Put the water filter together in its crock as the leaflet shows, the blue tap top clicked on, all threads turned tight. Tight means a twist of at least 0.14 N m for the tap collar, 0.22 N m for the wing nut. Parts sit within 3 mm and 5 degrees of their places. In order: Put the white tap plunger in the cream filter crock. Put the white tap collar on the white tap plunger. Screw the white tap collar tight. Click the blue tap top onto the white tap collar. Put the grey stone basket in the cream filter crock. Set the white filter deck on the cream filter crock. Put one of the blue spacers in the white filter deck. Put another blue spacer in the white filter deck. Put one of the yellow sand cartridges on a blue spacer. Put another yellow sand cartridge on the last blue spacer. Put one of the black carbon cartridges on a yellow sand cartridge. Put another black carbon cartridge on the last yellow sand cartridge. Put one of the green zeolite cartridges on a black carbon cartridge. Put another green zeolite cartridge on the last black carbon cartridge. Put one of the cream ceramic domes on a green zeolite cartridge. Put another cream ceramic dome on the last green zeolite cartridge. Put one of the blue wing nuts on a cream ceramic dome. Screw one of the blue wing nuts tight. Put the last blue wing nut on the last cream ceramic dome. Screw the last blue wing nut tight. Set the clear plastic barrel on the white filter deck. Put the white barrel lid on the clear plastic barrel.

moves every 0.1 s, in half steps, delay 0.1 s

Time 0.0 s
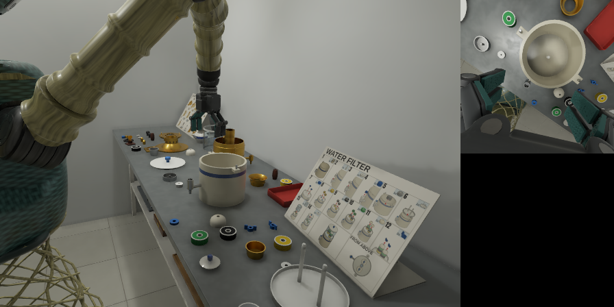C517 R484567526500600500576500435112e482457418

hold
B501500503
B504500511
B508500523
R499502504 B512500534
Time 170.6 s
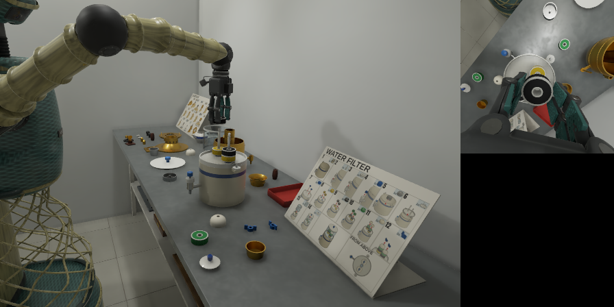C517 R494555542500600500556500583052e425485445

R502518501
R499518502
R499522502
R500534500
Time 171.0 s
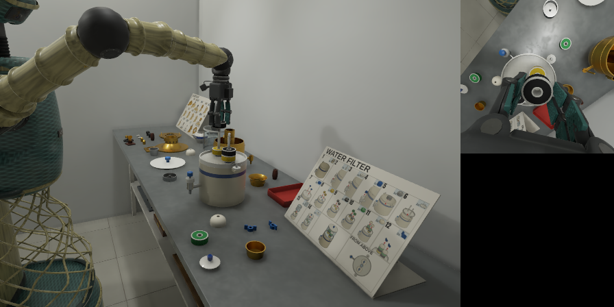C517 R494559542500600500556500583052e426487445

R500550500e511522496
R500568500e514530496
R500576500e515532497
R499568502
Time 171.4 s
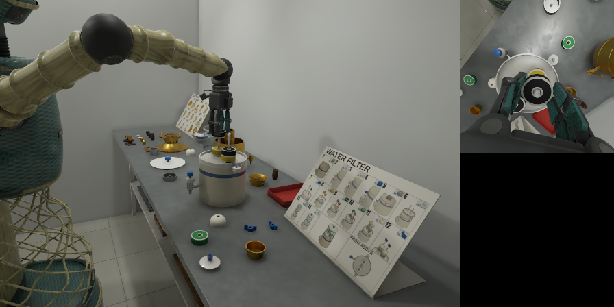C517 R495571542500600500556500583052e429492445

R499548502
R497524500
hold
R500500500
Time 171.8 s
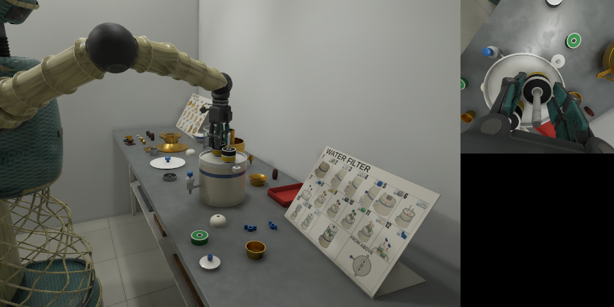C517 R494580542500600500556500583052e430494445

hold
R499500502500500500511
hold
hold
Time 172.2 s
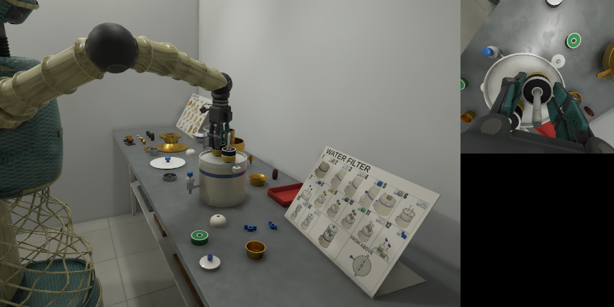C517 R494580542500600500556500583055e430494445

R500500500
R500496500
R500476500
R500450500
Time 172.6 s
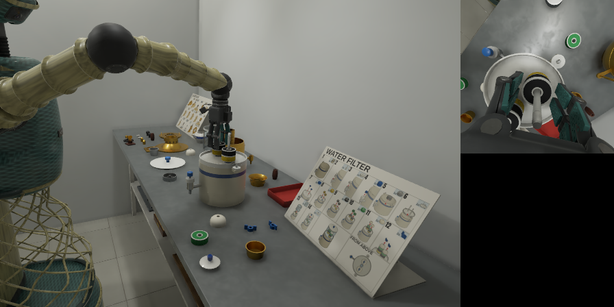C517 R494580542500600500556500583063e429494445

R499420502e486474498
R496404505e484470500
R494408513e485466508
R487426528e491468521
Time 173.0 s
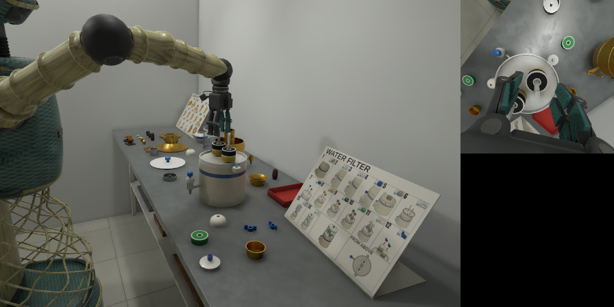C517 R494560543500600500556500583063e426487445

R473462558e499476538
R462496583e508484556
R457528592e514496561
R458546588e517504561
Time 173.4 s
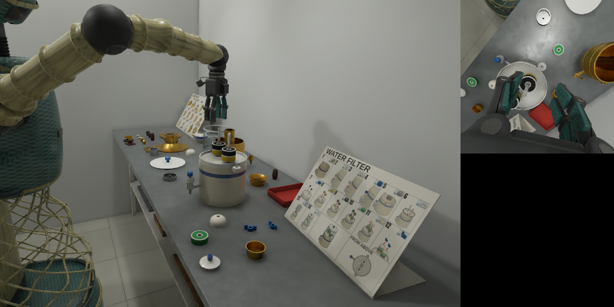C517 R487557559500600500556500583063e427483456

R462562580e519514558
R465572573e522520555
R469580565e522526552
R471588559e522530549
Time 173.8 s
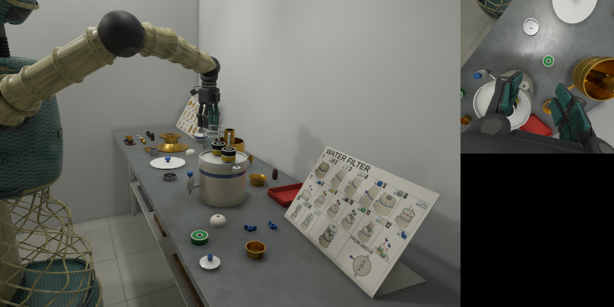C517 R480570573500600499556501583063e432487468

R475594552e523536545
R480598543e522538542
R486600533e522542536
R488604527e522548534
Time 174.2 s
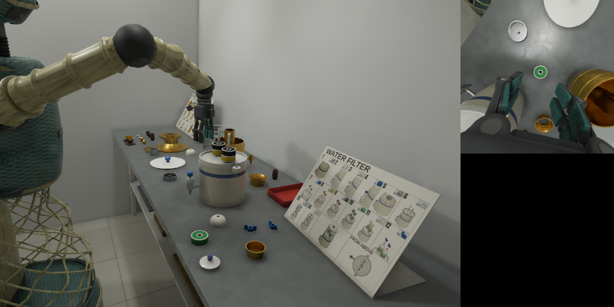C517 R475591583500600499556501583063e436496478

R490604518e520548529
R493600512e518548525
R496578507e514540517
R497554503
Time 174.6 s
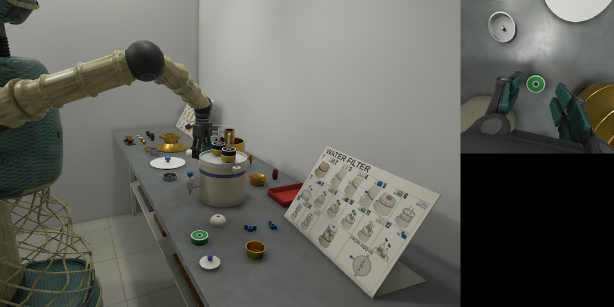C517 R473613587500600499556501583063e440506484

R500528500
R500508500
hold
hold
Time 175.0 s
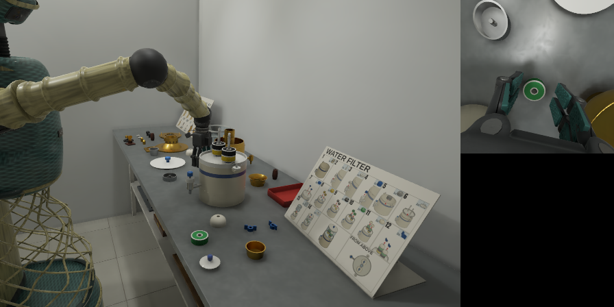C517 R473618587500600500556500583063e441507485

hold
hold
hold
R500498500
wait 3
R515508492
R527518481
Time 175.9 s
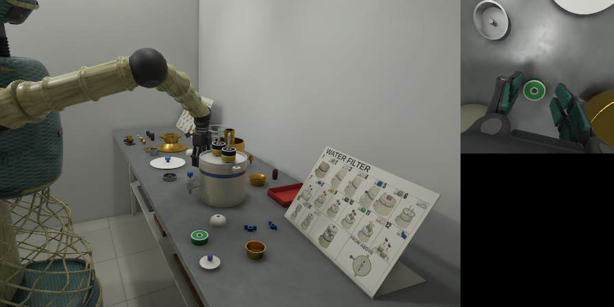C517 R475618587500600500556500583063e441508484

R523536482
R513546490e508530499
R504546498e509532505
R501538498
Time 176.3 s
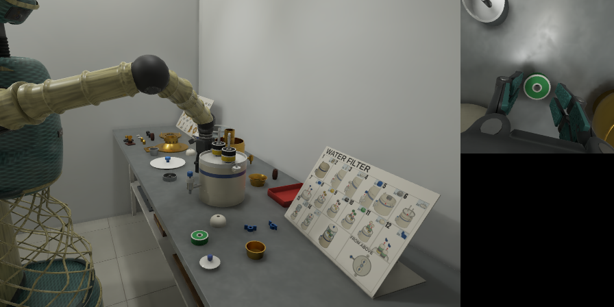C517 R478628584500600500556500583063e443513484

R500524500
hold
hold
R498498499500500500460
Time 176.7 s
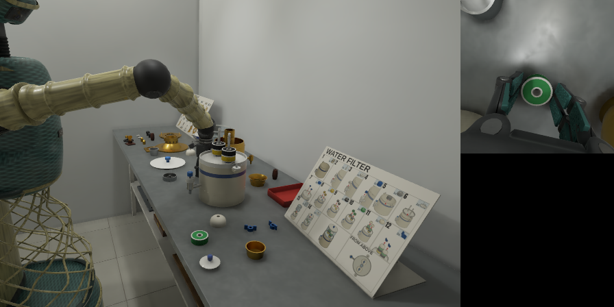C517 R478630584500600500556500583063e443515485

R500500500500500500460
R500500500500500500460
R499500502500500500490
R499500502500500500490
R500500500500500500490
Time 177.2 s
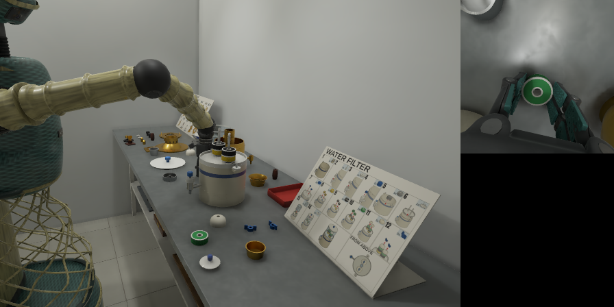C517 R478630584500600500556500583051e443515485

hold
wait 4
R499478502
R500452500
R500424497e488460483
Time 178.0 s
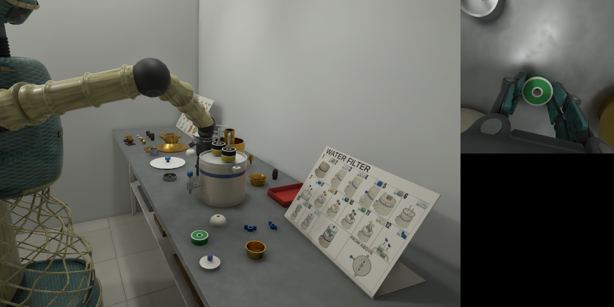C517 R478625584500600500556500583051e442512484

R499406494e487456478
R502398494e484452476
R504398493e482452477
R505398488e481452476
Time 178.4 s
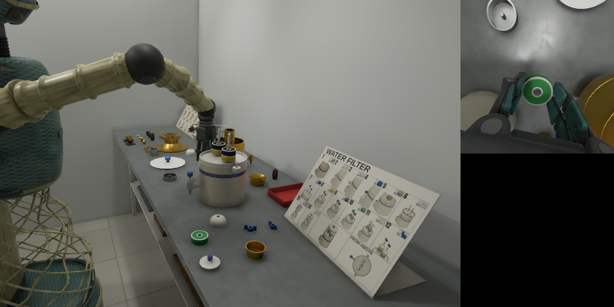C517 R478604583500600500556500583051e439501479

R506398484e481454473
R508398478e480456471
R511402475e480460471
R512404471e479462469
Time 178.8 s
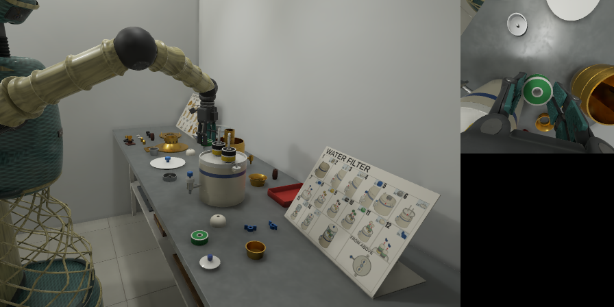C517 R480582578500600500556500583051e434492472

R514404465e478464466
R515408457e478468464
R520410451e478470461
R522416443e478474458
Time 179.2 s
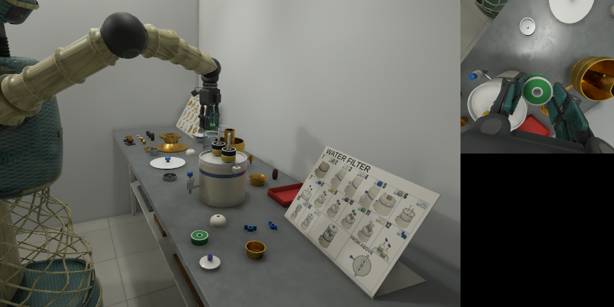C517 R484560568500600500556500583051e429485464

R525426435e479480454
R529440425e480486449
R532456418e484494445
R531486419e490508447
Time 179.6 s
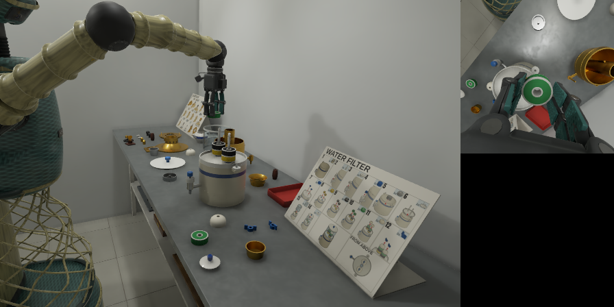C517 R490549553500600500557500583051e425482452

R529514428e494516454
R518532453e500518469
R509534479
R501524496
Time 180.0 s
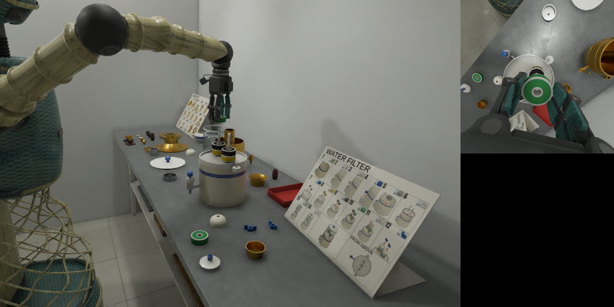C517 R494554542499600500556500583051e425485445

hold
hold
hold
R500508503
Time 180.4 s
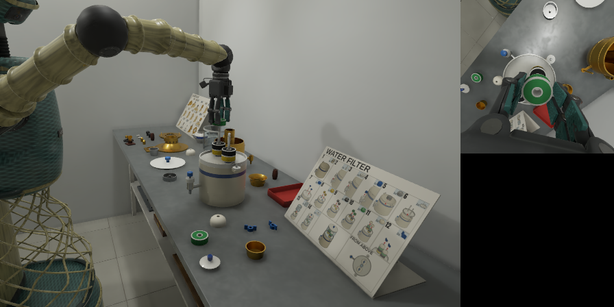C517 R494555542500600500556500583051e425485445

R500516503
R499518502
R499518502
R499524502
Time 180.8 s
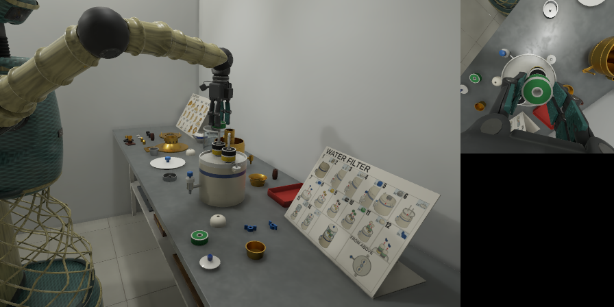C517 R494559542500600500556500583051e426486445

R502534501
R500550500e511522496
R499560502e514528496
R500554500e510522498
